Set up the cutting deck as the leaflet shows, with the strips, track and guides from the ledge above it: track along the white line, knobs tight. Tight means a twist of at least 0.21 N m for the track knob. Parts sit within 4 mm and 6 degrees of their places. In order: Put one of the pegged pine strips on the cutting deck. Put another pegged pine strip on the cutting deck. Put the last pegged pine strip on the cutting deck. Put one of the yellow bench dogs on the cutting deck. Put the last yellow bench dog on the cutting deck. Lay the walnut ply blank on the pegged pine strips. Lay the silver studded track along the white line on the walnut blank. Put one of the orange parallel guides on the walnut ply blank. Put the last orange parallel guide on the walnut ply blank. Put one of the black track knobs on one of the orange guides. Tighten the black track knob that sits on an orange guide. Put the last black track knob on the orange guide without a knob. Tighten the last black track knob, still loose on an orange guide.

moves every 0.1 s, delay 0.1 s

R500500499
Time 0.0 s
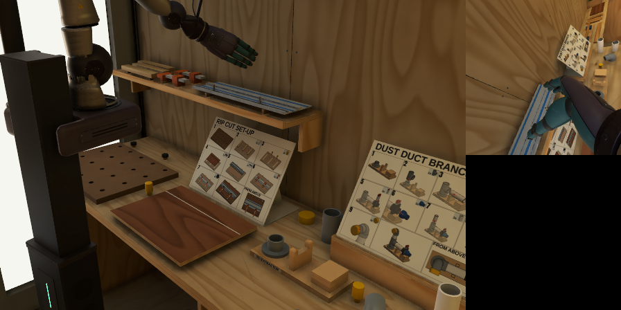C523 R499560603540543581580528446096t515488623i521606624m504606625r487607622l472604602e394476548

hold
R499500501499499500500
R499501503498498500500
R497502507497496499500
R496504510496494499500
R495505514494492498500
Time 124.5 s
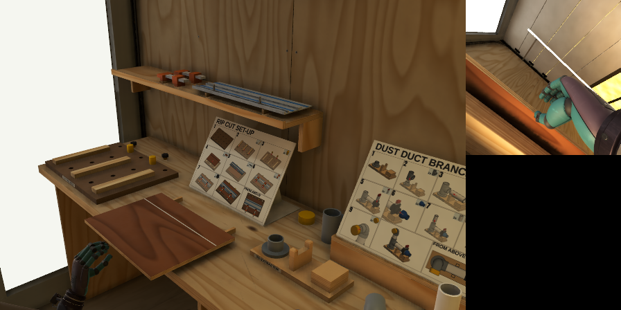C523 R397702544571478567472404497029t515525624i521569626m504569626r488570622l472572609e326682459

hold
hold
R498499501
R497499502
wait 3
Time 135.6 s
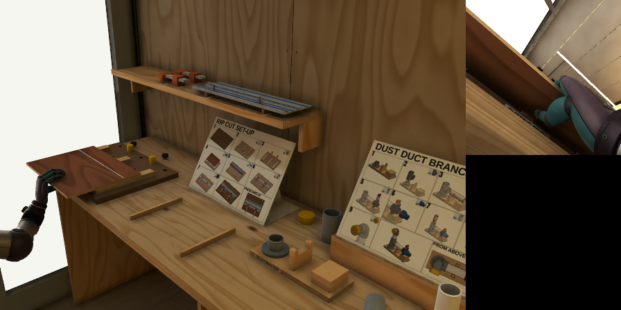C523 R322695673570473566470405493013t516527625i521556624m504554625r488552621l473553608e323705559

Rt499492500i500511501m500512500r500517500l499515501
Rt500498500i500508501m500510500r500512500l500509500
Rt500502500r500504500l500506500
hold
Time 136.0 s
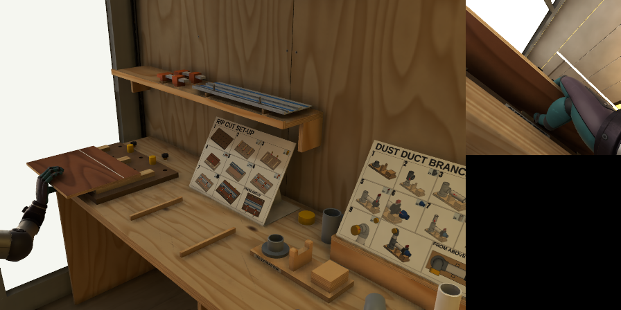C523 R322695673570473566470405492032t515521624i521568625m504568625r488569622l472568609e323705559

Rt500502500
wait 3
R486499486
R471498473
R459498462
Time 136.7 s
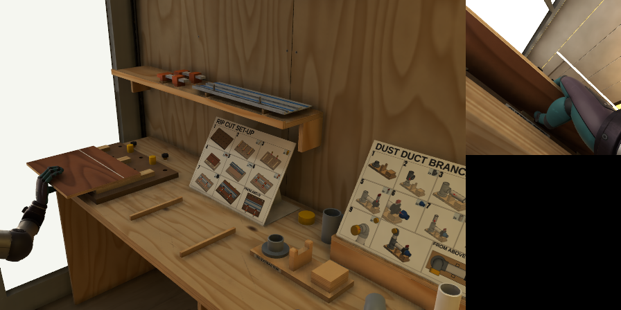C523 R322695672570473566470405492030t515524624i521569625m504569625r488570622l472571609e323705559

R457497459499500500500t500494500i500507500m500507500r500506500l500507500
R463496464494497499500t500482500i500518500m500519500r500518500l500518500
R471493471488494499500t500471500i500529500m500528501r500523501l500526496
R481491479482492498500t500472499i500529498m500524501r500525501l500522494
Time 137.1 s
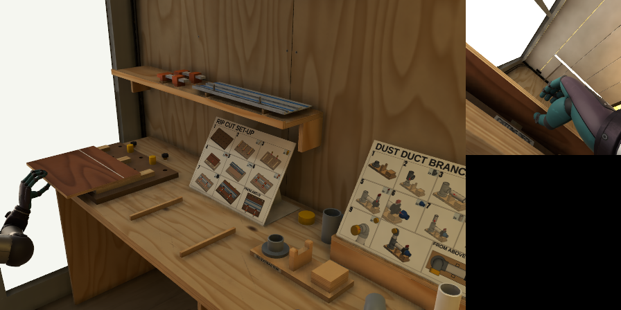C523 R309695661569474567470405494043t515518624i521576626m504576625r488576622l472580610e326706554

R488491485479490498500i500518498m500520500r500521499l501512495
R492490489477490497500t500490498i500508498l500508496
R494491491476489497500
R494491492476489497500
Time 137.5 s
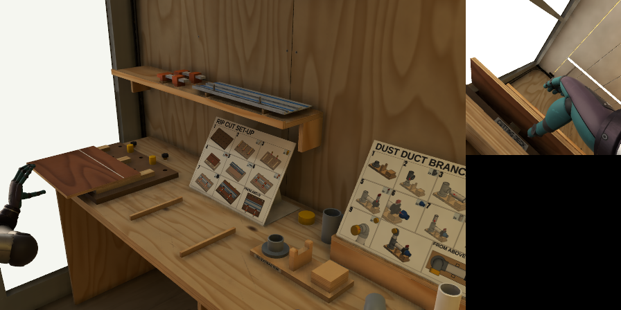C523 R303693656562488577469406511096t515490623i521604624m504605626r488605622l472601604e334699544

R494491492476489497500
R494491492476489498500
R495491493476489498500
R495492494476489498500
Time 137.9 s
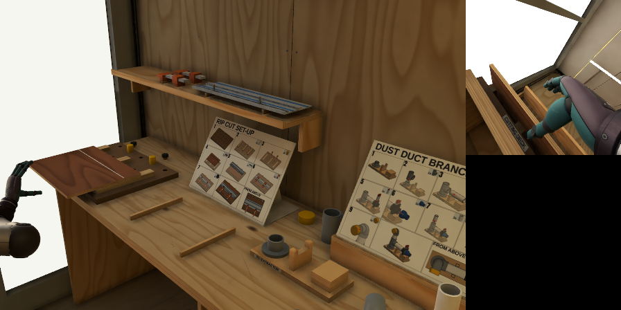C523 R301691654553508584464412531096t515488623i521605624m504606626r488606622l472604602e341685536

R496492494476489498500
R496493495476489497500
R496493496476489498500
R497494497476489498500
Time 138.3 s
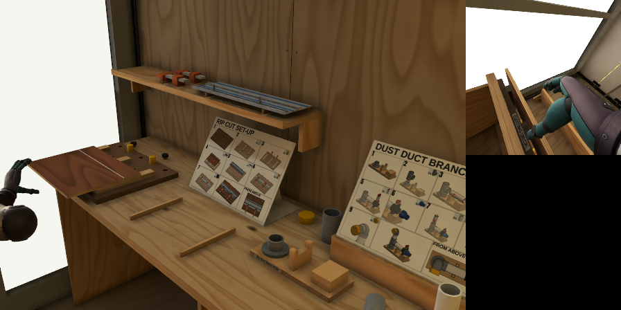C523 R300690653544530585457424548096t515488623i521605624m504606626r488606622l472604602e344666529

R498494498476489498500
R499496498476489498500
R500497500476489497500
R500497501476489498500
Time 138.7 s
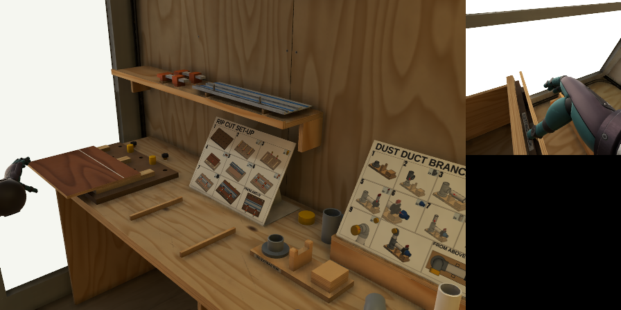C523 R299690652534553578448441562096t515488623i521605624m504606626r488606622l472604602e339638525

R500498502476490498500
R501499502476490498500
R502499502476490498500
R503500503476489497500
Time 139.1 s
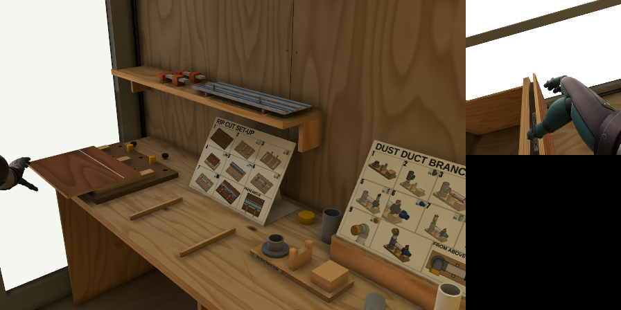C523 R299690653527571565440460569096t515488623i521605624m504606626r488606622l472604602e330621527

R503500504476489498500
R503501505476489497500
R503502505476490498500
R503502504476490497500
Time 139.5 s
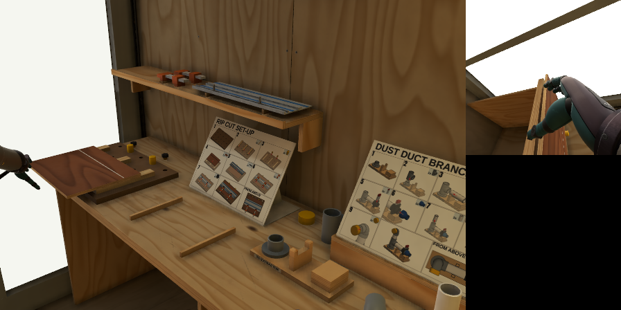C523 R300691653522584550432477569096t515488623i521605624m504606626r488606622l472604602e323614532

R503502504476490498500
R503502504476490497500
R503502504477490498500
R502502503483493498500
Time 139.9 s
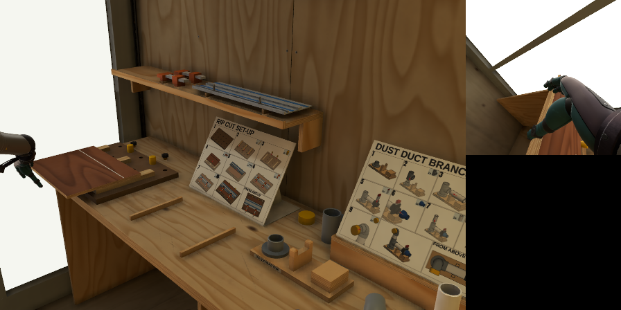C523 R301693654520594526423499564096t515488623i521605624m504606626r488606622l472604602e315611545

hold
hold
hold
hold
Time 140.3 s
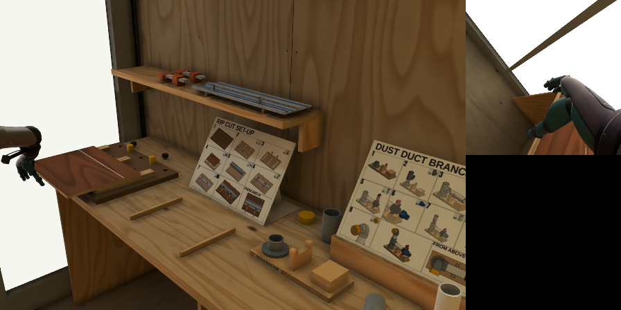C523 R302693655520597516420507560096t515488623i521605624m504606626r488606622l472604602e313612549

hold
hold
hold
R499500499
hold
hold
hold
hold
R500499499
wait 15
R503502503
R506505508
R508505510
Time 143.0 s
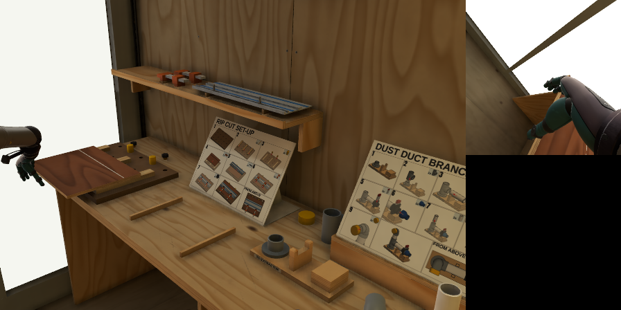C523 R301694655520597516420507560096t515488623i521605624m504606626r488606622l472604602e313612550

R509504510500500499500
R512500511
R515500513
R518499515501501500500
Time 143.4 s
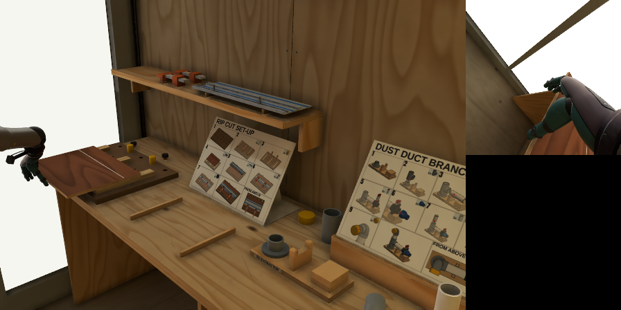C523 R304695659521597516420508560096t515488623i521605624m504606626r488606622l472604602e314615553

R520499517
R522499519t496500500
R521499518r498500500
R515499513t495500500
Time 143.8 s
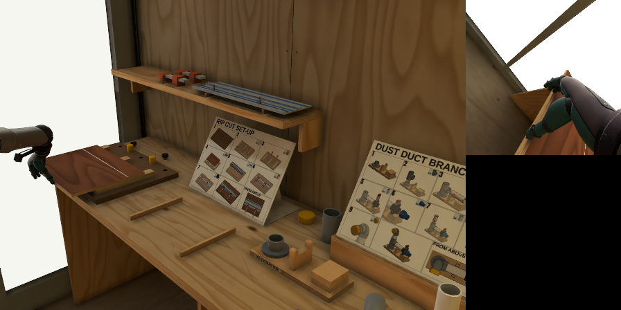C523 R311695665521597516420507560096t518487623i521605624m504606626r489607622l472604602e315621558

R510499507
Rt495500500r498500500
hold
Rt495500499r498500500
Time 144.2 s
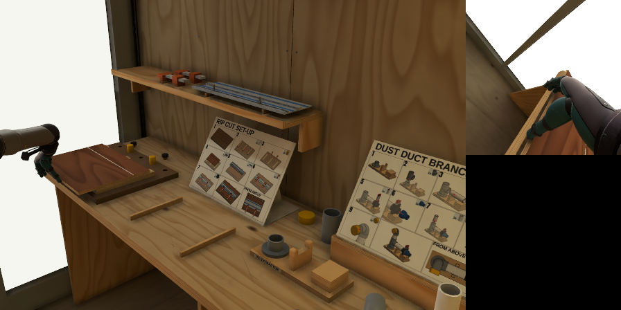C523 R314695667521597516421507560096t517488623i521605624m504606626r488607621l472604602e316623560

hold
hold
hold
Rt495500500
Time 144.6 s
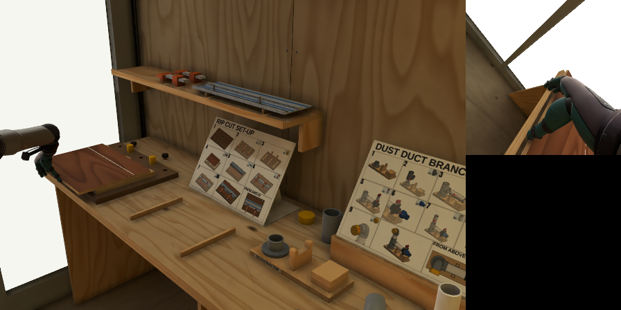C523 R314696667521597516421507561096t516488622i521605624m504606626r487607621l472604602e316623560

R500499499500500500500t495500499
Rt495501499
Rr500499501
Rt495502500
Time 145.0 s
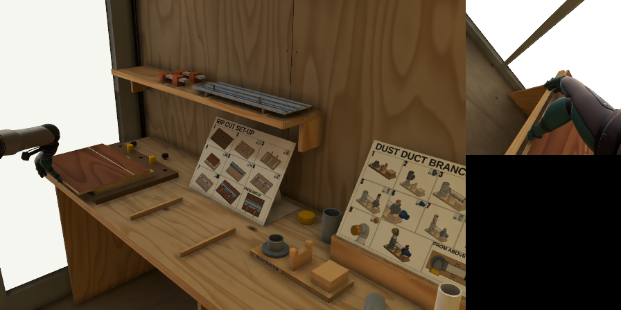C523 R314696667521597515421507561096t515488622i521605624m504606626r487607621l472604602e316623560

Rt497502500
Rt495503500
Rt498504500
Rt495504500r500499500
R502498502t499503501
R507498505t500501500
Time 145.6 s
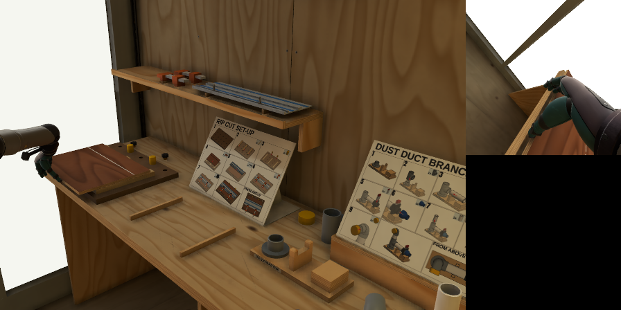C523 R314696667521597515421507561096t515491622i521605624m504606626r487607622l472604602e316623560

R511498509t498501500
R515499512t498501500
R516499513t496501500r499500499
R516499513t497501500
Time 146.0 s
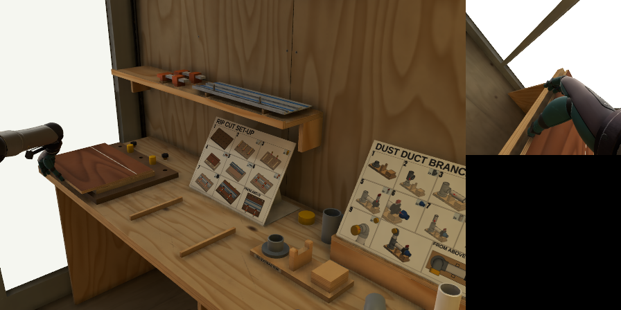C523 R317695671521597515421507560096t517492623i521605624m504606626r488607622l472604602e316627563

R516499513t501500500
R516499513t497500500
R514499511t495500500
Rt495500499r498499501
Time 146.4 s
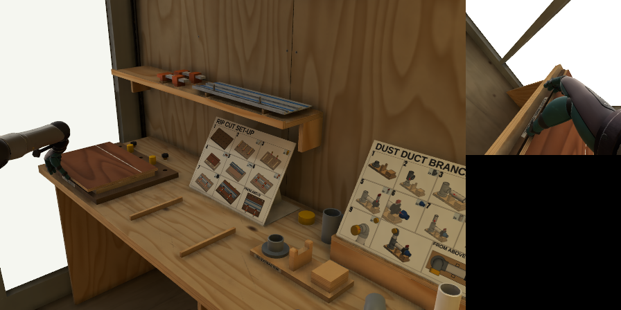C523 R322695675521597515421507560096t517492623i521605624m504606626r488607621l472604602e315632568

Rt496500499
Rt496500499
Rt501500500
Rt496500500
Rt497500500
R501499499t496500500
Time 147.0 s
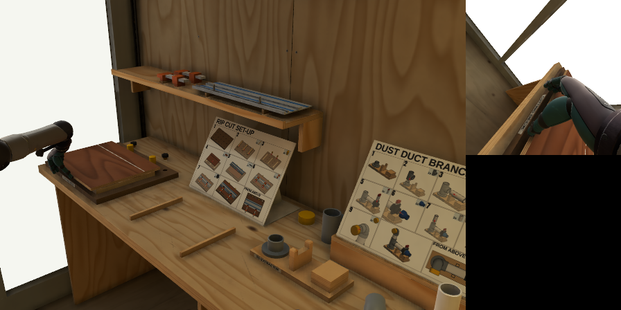C523 R323695676521597516421507560096t517492623i521605624m504606626r488607621l472604602e315633569

R503499500t498500499
R505499501t501499499
R507499503t497500499r498499501
R508499504t496500500
R508499504
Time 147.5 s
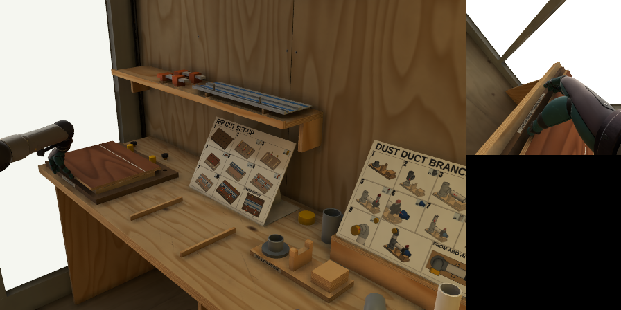C523 R324695676521597516421507560096t517492623i521605624m504606626r488608622l472604602e315634569

R508499504t496500500
R507499504t497499499
Rt496499499
R503499501t497499499r499498500
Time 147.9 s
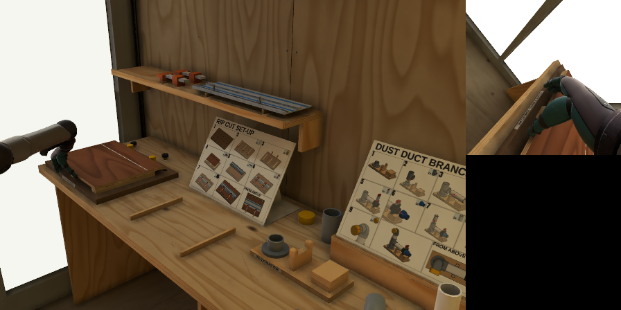C523 R326695678521597516421507560096t516492623i521605624m504606626r487607622l472604602e314636572

Rt498499500
Rt496500500
Rt497499499
Rt499499499r500498501
R500496497t496499499
R496490494t497499500
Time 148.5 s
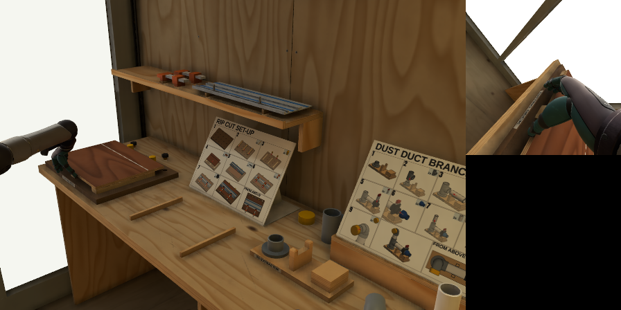C523 R326695678521597515421507560096t516492623i521605624m504606626r487607622l472604602e314637572

R493481491t496499500r499499500
R492469490
R496461488501502500500t501508503i500484502m500489500r500491499l500492504
R506457484501507501500t502509502i500483502m500488500r501489500l500491505
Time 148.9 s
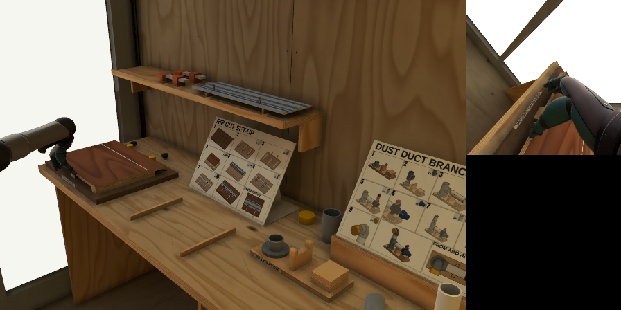C523 R325691677521597516421507561096t513491623i521605624m504606626r487605622l472604602e314633570

R518458477502513502500t502508501i500485501m500489500r501489500l500490505
R529462471503518504500t501508500i500489500m500489500r500488500l500488503
R537466466503522504500t500507500i500489500m500489500r500489500l501489502
R540468464504524505500t500509500i500489500m500489500r500489500l501487501
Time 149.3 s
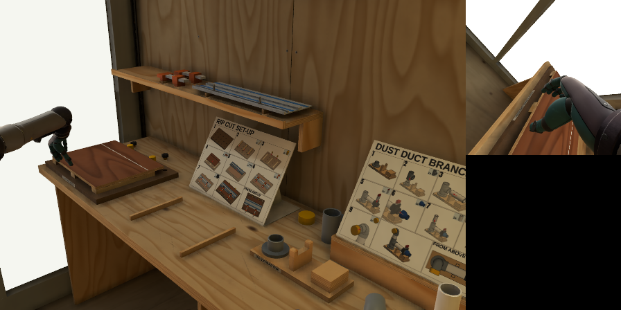C523 R329678671521597515428505569073t515501625i521586626m504592626r488591622l472591608e314624562

R541469463504525505500t500509500i500494500m500488500r500488500l500490500
R541469463504525505500t500508500i500495500m500489500r500490500l500496500
R541469463504525504500t500509500m500494500r500495500l500497500
R541469463504525504500t500499500m500499500r500497500
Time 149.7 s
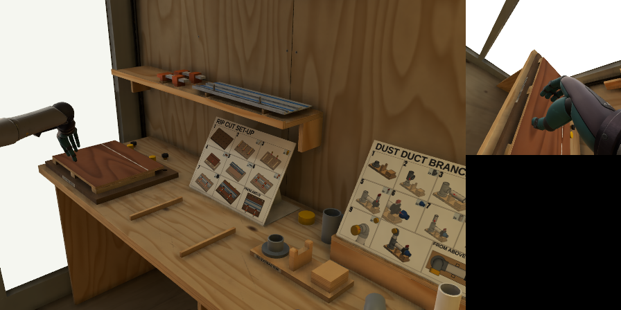C523 R341669660520597514448498586050t515512625i521576626m504577626r488577622l473577609e316614548

R541470463504525504500t501510499i500492499m500496499
R541470463504525505500t500503500i500499500m500498500
R541470463504525505500t500505500
R542469463504525504500t500501500
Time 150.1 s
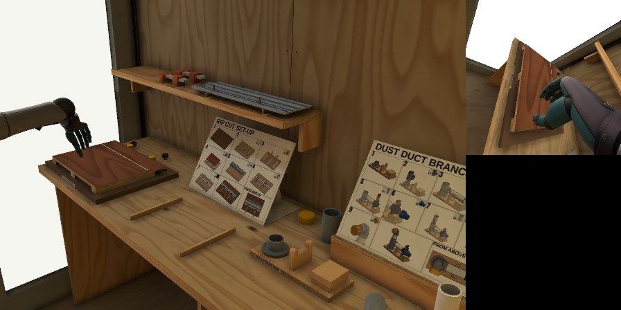C523 R356658647519597513477492597037t515519625i521571625m504573625r488574622l473576609e312605536

R542469463503525504500
R541469463503525504500
R541469463504525504500
R541469463504525504500
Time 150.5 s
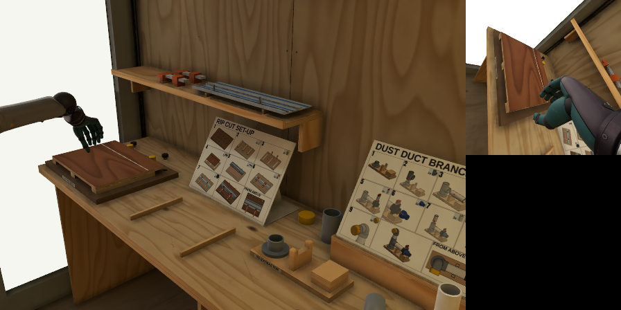C523 R367650637518598512501488599038t515520625i521573626m504573626r488574622l473576609e310601531

R541469463504525504500
R542470463504525505500
R541470464504525504500
R541470463504525504500
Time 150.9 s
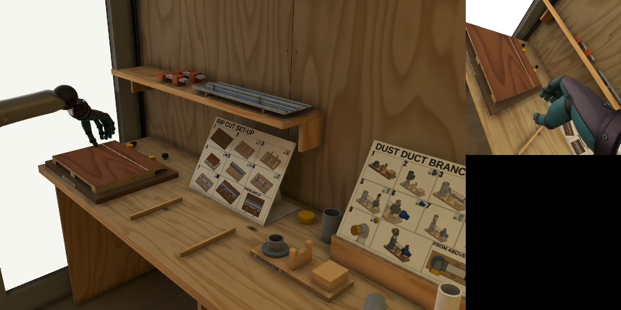C523 R382639624516598512532484593037t515520625i521573626m504573626r488574622l473576609e306598527

R541470463503525504500
R541469463503525504500
R541469464504525504500
R541470464504525504500
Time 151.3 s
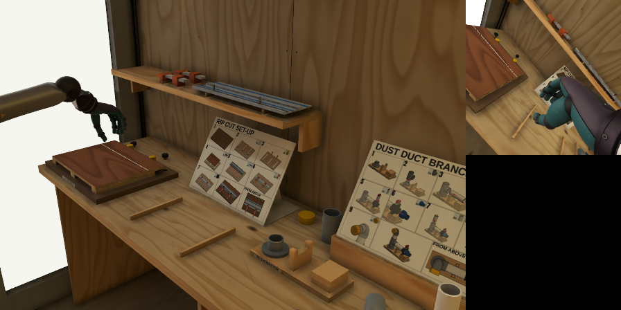C523 R393631614514598511554483583037t515520625i521573626m504573626r488574622l473576609e306597528

R535474468503522504500
R523482479
R511490489501508501500
hold
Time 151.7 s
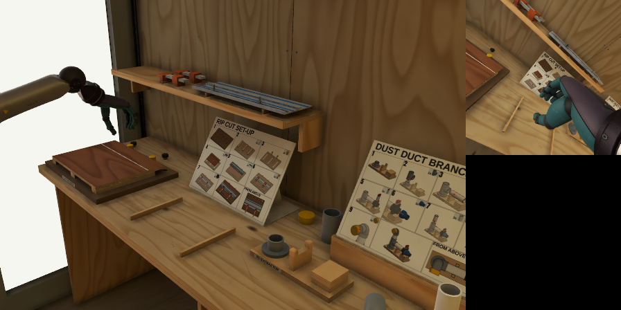C523 R404623604513598512573483567037t515520625i521573626m504573626r488574622l473576609e308600530

hold
hold
R499500499
R499498499
R499493499e502493499
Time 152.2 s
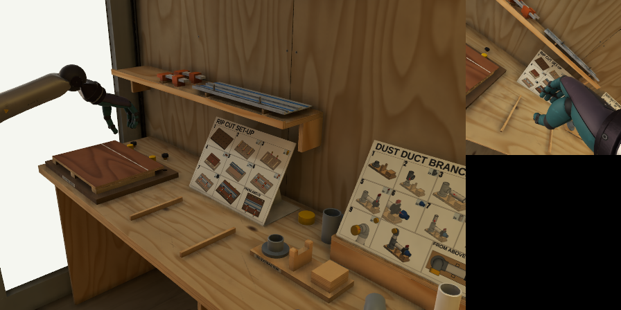C523 R405622603513598512574482564037t515520625i521573626m504573626r488574622l473576609e308600530

R499485499e502485499
R499476499e502478499
R499468499e502476502
R499467499e502475502
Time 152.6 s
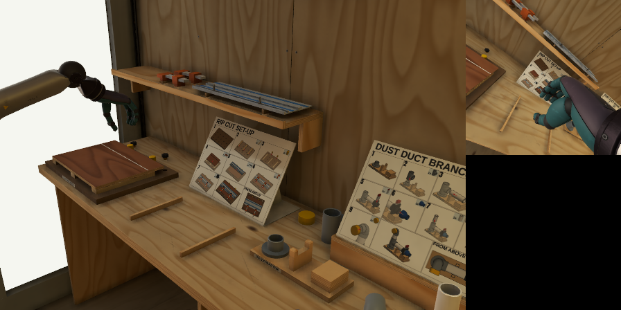C523 R405619603513598512574482564037t515520625i521573626m504573626r488574622l473576609e309596530

R499469499e502474502
R499470499e502474501
R499471499e501474501
R499472499e501474501
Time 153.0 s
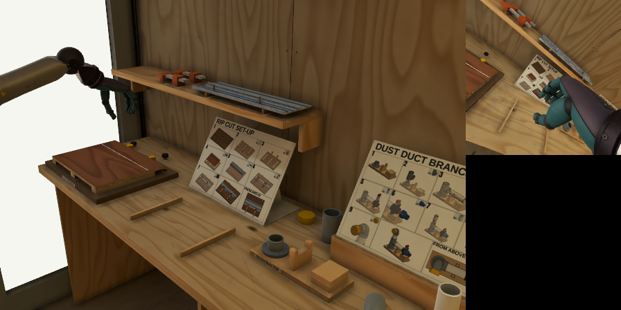C523 R405609603513598512574483564037t515520625i521573626m504573626r488574622l473576609e309588530

R499473499e501474501
R499473499e501474501
R499474499e501473500
R499479499e500472499
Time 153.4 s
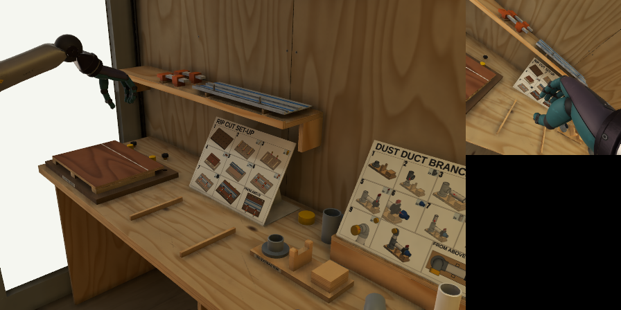C523 R405599603513598512574483564037t515520625i521573626m504573626r488574622l473576609e309578530

Re500479499
R499493499
hold
hold
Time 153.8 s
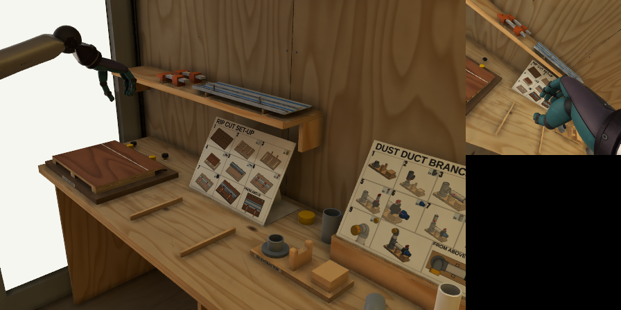C523 R405595603513598512574483564037t515520625i521573626m504573626r488574622l473576609e308573530

hold
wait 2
B504499500
B513496500
B524493500
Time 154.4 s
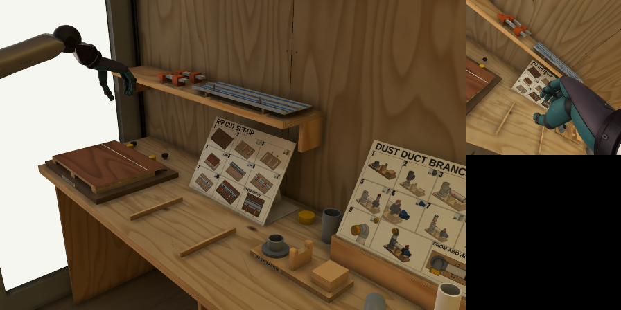C523 R406595603513598512574482564037t515520625i521573626m504573626r488574622l473576609e310572531

B534489500
R502501500 B543486500
B550484500
B557482500
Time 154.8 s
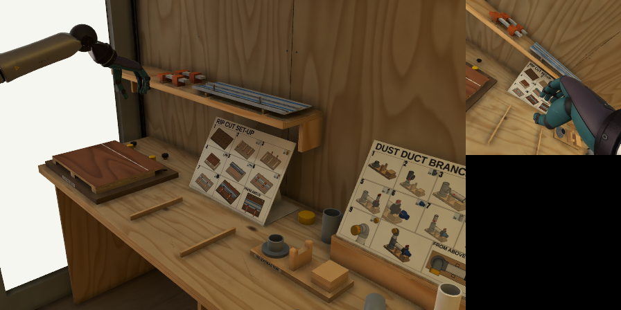C523 R420595609513598512574482564037t515520625i521573626m504573626r488574622l473576609e327573538

B562480500
B565479500
B567479500
B568479500
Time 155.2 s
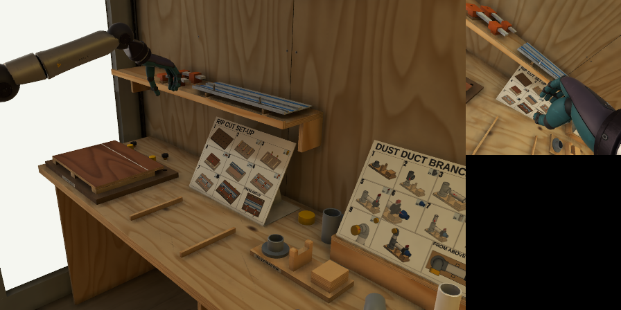C523 R442595619513598512574482564037t515520625i521573626m504573626r488574622l473576609e346573546

B567479500
B564479500
B560480500
B555482500
